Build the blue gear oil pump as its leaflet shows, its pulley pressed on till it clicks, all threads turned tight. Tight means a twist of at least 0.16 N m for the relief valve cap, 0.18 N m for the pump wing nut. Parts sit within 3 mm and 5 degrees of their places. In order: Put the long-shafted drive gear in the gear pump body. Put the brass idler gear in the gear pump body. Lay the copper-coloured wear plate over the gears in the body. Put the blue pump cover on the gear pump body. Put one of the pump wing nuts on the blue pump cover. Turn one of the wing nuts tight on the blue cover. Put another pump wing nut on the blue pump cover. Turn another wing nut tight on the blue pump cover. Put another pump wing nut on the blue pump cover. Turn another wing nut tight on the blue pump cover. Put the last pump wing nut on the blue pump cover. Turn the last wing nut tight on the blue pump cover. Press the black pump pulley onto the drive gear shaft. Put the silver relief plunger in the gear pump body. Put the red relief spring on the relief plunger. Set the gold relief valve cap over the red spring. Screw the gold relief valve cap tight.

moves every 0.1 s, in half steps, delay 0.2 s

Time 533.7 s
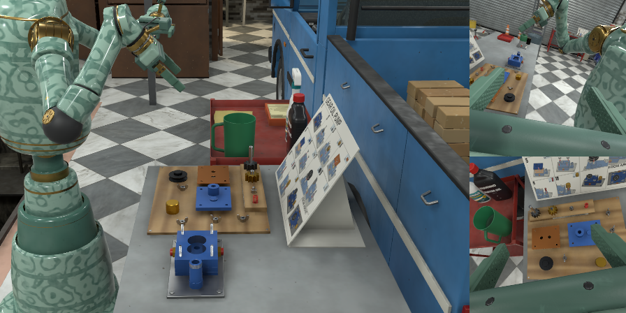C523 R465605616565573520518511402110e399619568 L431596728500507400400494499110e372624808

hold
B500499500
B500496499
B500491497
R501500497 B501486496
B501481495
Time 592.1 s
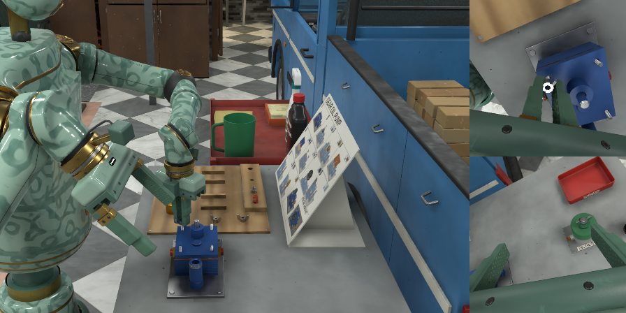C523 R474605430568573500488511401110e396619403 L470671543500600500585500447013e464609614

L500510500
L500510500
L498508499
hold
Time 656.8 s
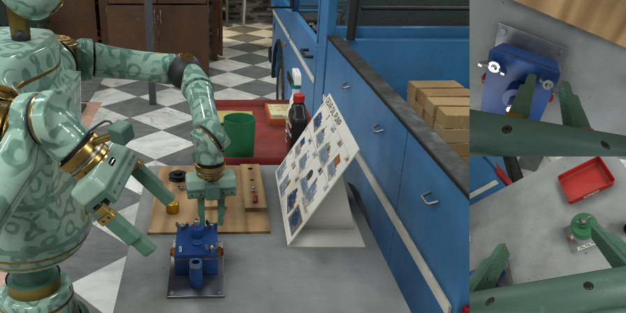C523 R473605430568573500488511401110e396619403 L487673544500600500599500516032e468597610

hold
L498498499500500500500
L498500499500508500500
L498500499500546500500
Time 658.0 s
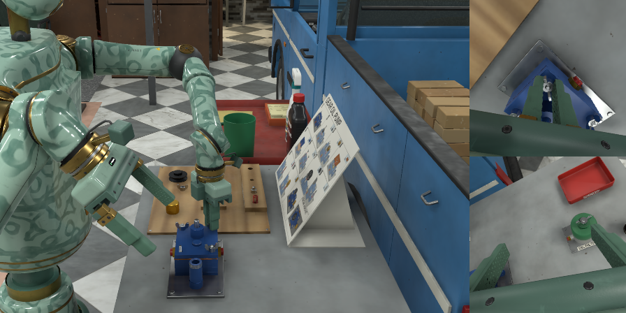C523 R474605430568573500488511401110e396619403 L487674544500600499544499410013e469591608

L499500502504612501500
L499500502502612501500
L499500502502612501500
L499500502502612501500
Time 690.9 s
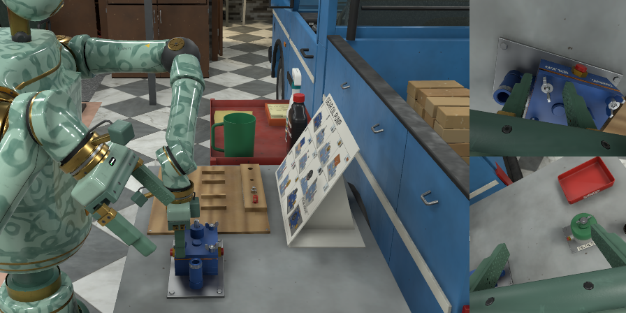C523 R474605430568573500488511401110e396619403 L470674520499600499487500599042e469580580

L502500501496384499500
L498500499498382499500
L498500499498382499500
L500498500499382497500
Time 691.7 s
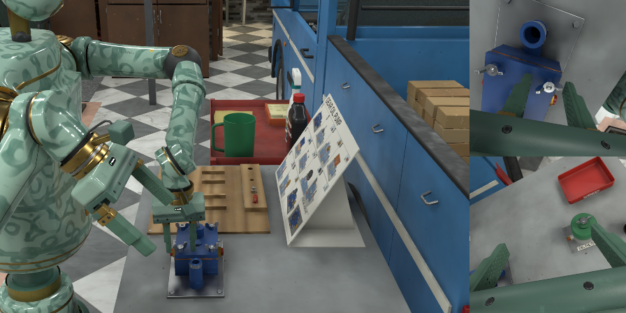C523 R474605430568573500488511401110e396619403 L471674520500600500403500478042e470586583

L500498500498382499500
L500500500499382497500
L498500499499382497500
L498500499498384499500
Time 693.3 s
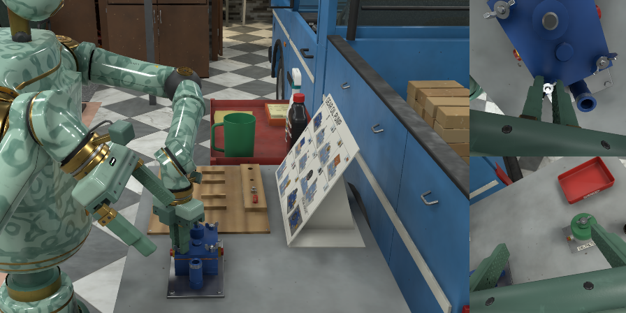C523 R474605430568573500488511401110e396619403 L471674520500600501577500436013e469600589

L499500502504620501500
L499500502504622501500
L499500502504622499500
L499500502503620499500
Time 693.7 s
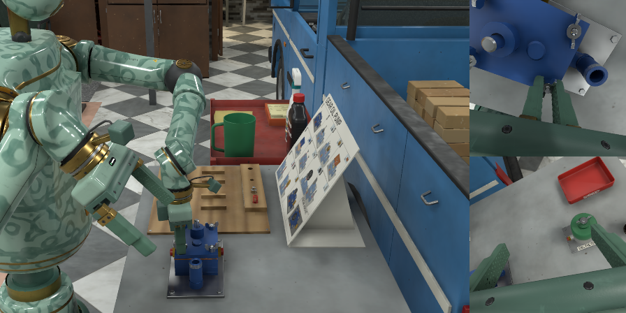C523 R474605430568573500488511401110e396619403 L471674520500600500508500400013e470595587

L499500504504620501500
L499500504504620501500
L501500504504620499500
L501500504504620499500
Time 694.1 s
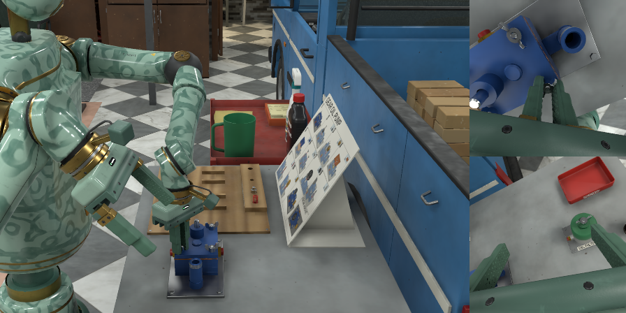C523 R474605430568573500488511401110e396619403 L470674519500600499427500431013e470589585

L501500504504620499500
L501500504504620499500
L501500504504620499500
L501500504504620499500
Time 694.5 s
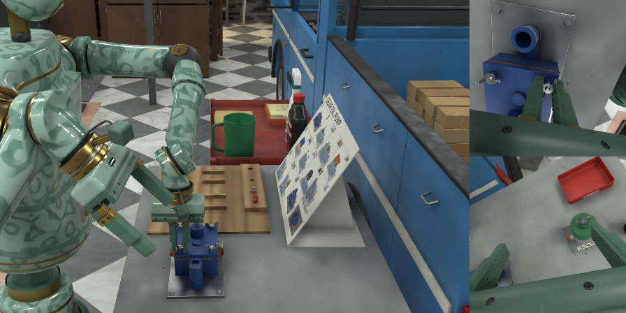C523 R473605430568573500488511401110e396619403 L470674519500600499401500513013e470585583

L501500504504622499500
L503500505504620501500
L503500505504620501500
L503500505504620499500
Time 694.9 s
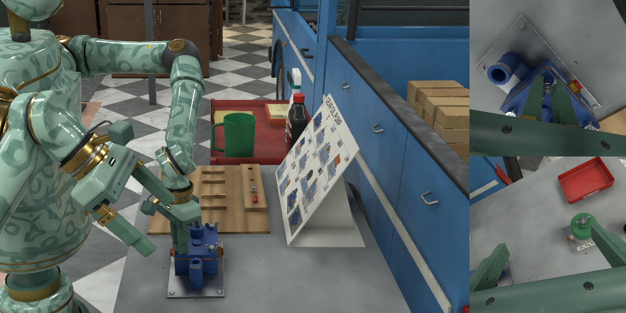C523 R473605430568573500488511401110e396619403 L470674519499600499449500586013e469581581

L503500505504620499529
L503500505504590499500
L501500503502542501500
L500498500500510500500
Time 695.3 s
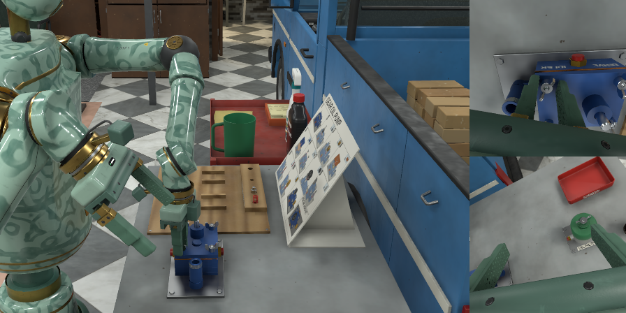C523 R474605430568573500488511401110e396619403 L470675520499600500532500595039e468579579

hold
L498498499501470498500
L498500499498424499500
L498500499498394499500
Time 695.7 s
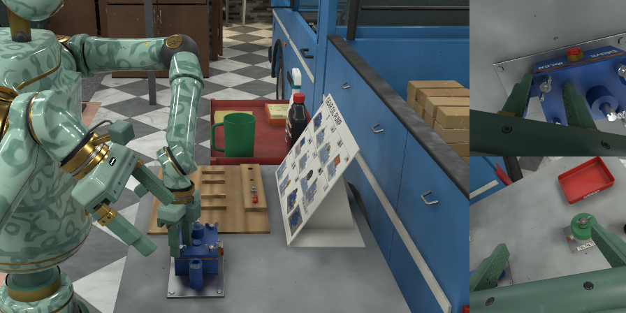C523 R474605430568573500488511401110e396619403 L471674520499600500539500592042e468578579

L499500502498386499500
L500500500498386499500
L500500500496386499500
L500498500499384497500
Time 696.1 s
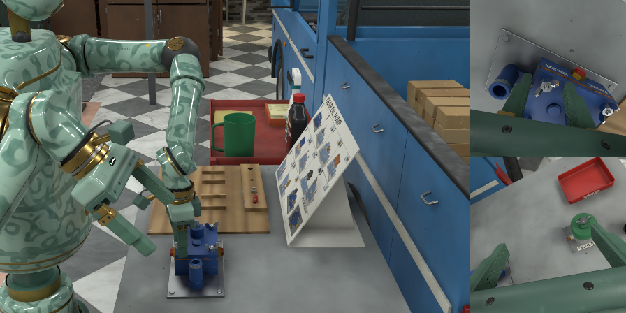C523 R474605430568573500488511401110e396619403 L470675520499600500465500594042e469580580

L498498499499384497500
L498500499496386499500
L500500500496386499500
L500500500498386499500
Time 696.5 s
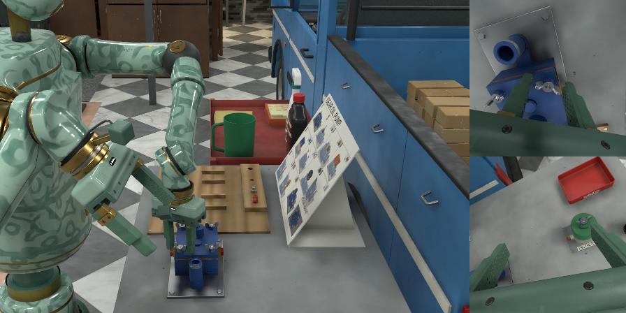C523 R474605430568573500488511401110e396619403 L470674520500600500406500534042e469582581

L499500502498384499500e502524513
L499500502499386497500
L498500499499386497500
L498498499498386499500
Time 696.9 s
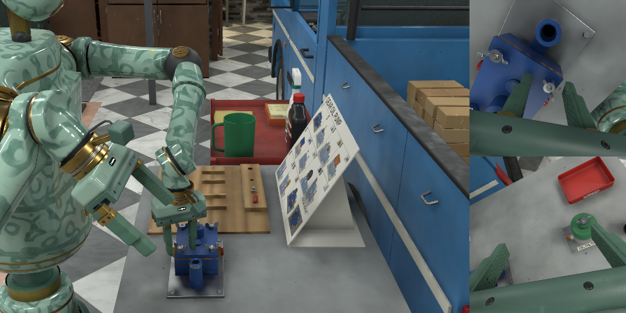C523 R474605430568573500488511401110e396619403 L471675520500600500412500452042e470586584

L500500500498386499500
L500500500499386497500
L498500499499384497500
L498498499496384499500
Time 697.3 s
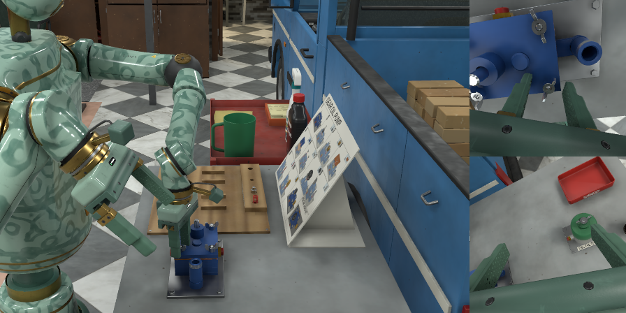C523 R474605430568573500488511401110e396619403 L471675520500600501478501403042e470591586

L500500500496386499500
L497500501498386499500
L497500501498386499500
L498500499498386499500
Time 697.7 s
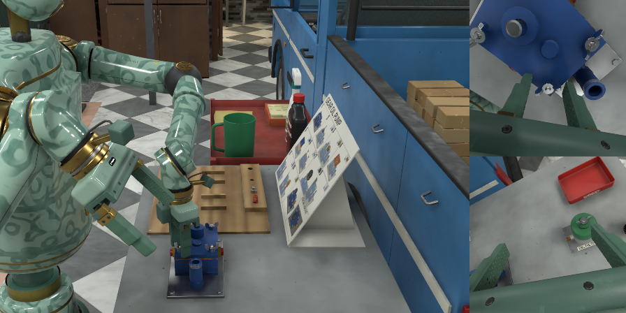C523 R474605430568573500488511401110e396619403 L471675520500600501559500419042e469597588

L498500499498386499500
L500500500498414499500
L500500500501460498460
L500498500501492498460
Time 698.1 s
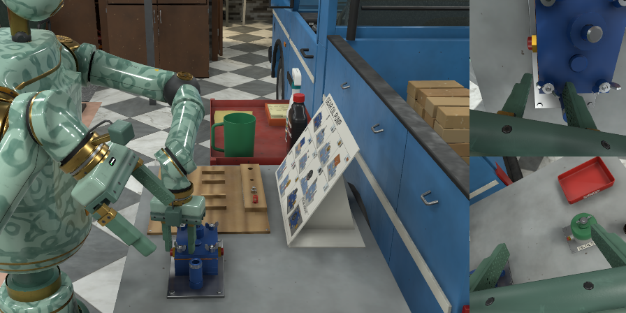C523 R474605430568573500488511401110e396619403 L470675520500600501599500489042e468604589

L498498499500500500471
hold
hold
L497498501500502500500
hold
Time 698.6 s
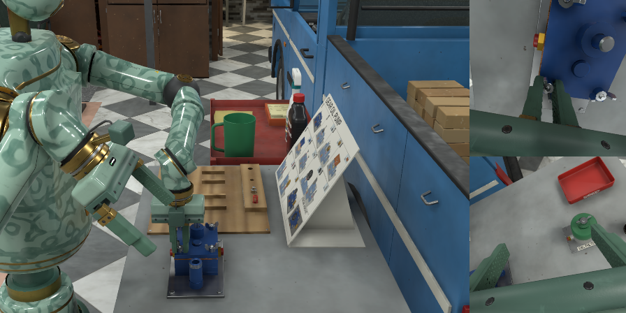C523 R474605430568573500488511401110e396619403 L471675520500600501600500499013e468605590

hold
L497498501500508500500
L497498501500546500500
L499498502502586501500
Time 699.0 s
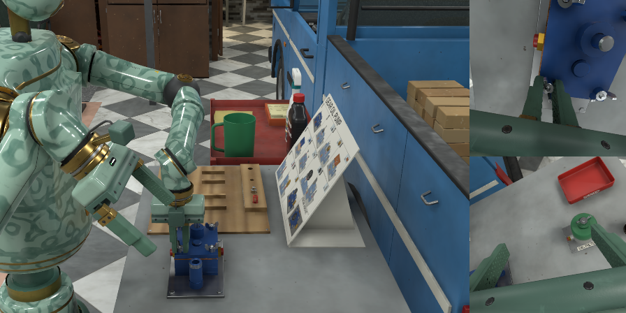C523 R474605430568573500488511401110e396619403 L471675520500600501600500498013e468605590

L499500502502606501500
L499500502502612501500
L499500502504612499500
L499500502504610499500
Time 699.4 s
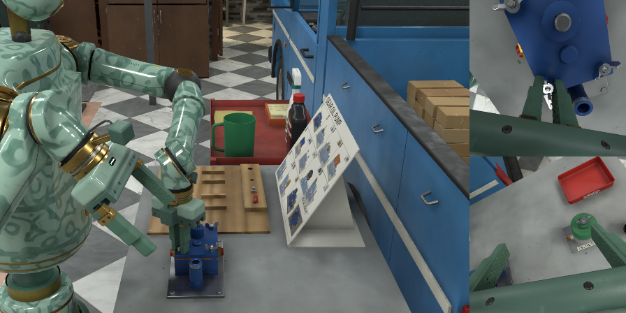C523 R473605430568573500488511401110e396619403 L471675520500600500580500440013e469601589

L499500502504610501500
L499500502504612501500
L499500502504610499500
L499500502503610499500
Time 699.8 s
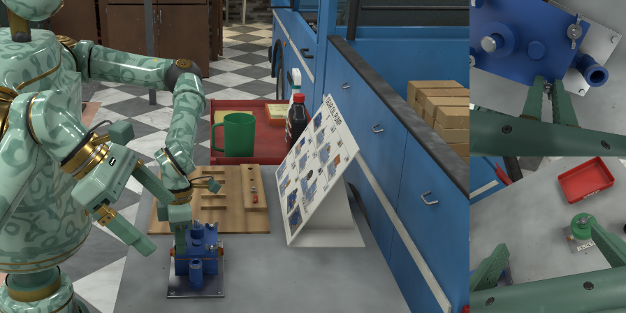C523 R474605430568573500488511401110e396619403 L471675520500600500510500400013e470595587

L499500504504610501500
L499500504504612499500
L501500504504610499500
L501500504504610499500
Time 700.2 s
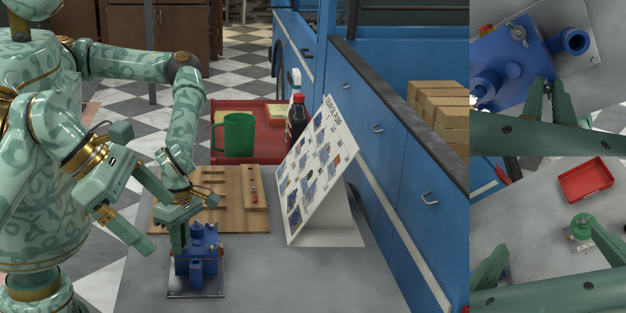C523 R474605430568573500488511401110e396619403 L470675519500600499434500425013e470590585

L501500504504610499500
L501500504504610499500
L501500504504612499500
L501500504503612499500
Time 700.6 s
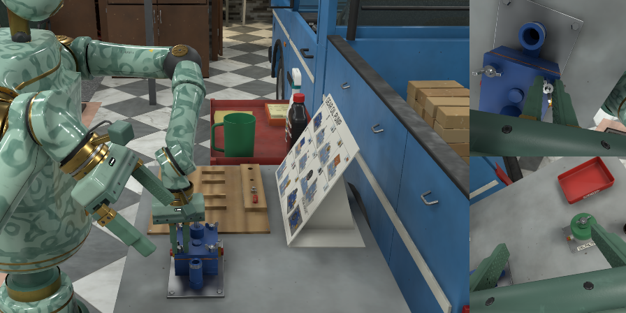C523 R473605430568573500488511401110e396619403 L470675519500600499400500497013e470585583

L501500504503610499500
L501500504504610499500
L503500505504610499500
L503500505504608499500
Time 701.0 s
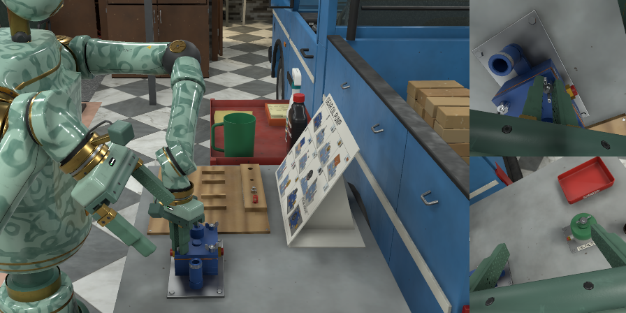C523 R474605430568573500488511401110e396619403 L470675519499600499430500571013e469582582

L503500505503586499500
L503500505503562499500
L503500505503552499500
L503500505503550499500
